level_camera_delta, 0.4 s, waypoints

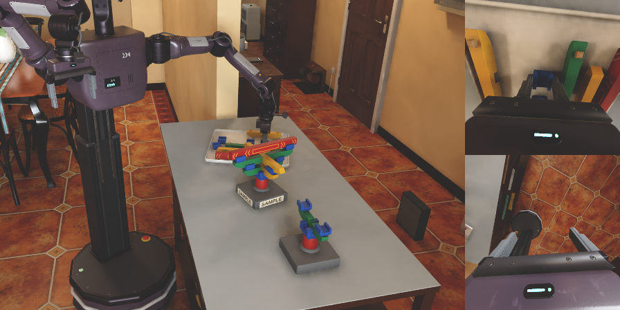R -454 481 1261, 0 100 0, -73 0 -68, 110. L 178 947 1959, 0 100 0, -10 0 -99, 38. Base. Camera 977, 1 46 89, 100 -2 0

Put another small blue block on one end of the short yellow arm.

R500500500500500500500 L501497501500500500462 B500500500
